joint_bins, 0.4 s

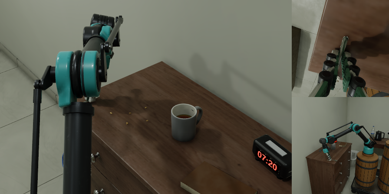R joints -52 47 107 13 104 -136, 626 579 21, -32 -6 -95, 17 -99 0, 7. Camera -15 -638 988, 48 66 -58, 80 -60 -3

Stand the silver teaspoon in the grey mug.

129 125 124 128 128 127 1
